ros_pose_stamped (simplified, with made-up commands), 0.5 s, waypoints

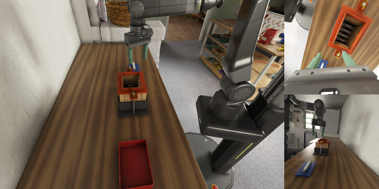R 551 9 182, -1 0 -100, 71 71 0, 70. Base. Camera 435 614 502, 11 -74 -67, -98 -17 3
pose: {position: {x: 0.5506, y: 0.0089, z: 0.1822}, orientation: {x: -0.381, y: -0.924, z: 0.001, w: 0.004}}
gripper: {position: 0.0700}
base: {forward: 0.0000, left: 0.0000, turn_left: 0.000}

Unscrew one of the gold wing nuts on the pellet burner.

pose: {position: {x: 0.5924, y: 0.0042, z: 0.1578}, orientation: {x: -0.588, y: -0.809, z: -0.002, w: 0.001}}
gripper: {position: 0.0339}
base: {forward: -0.0003, left: 0.0005, turn_left: 0.000}
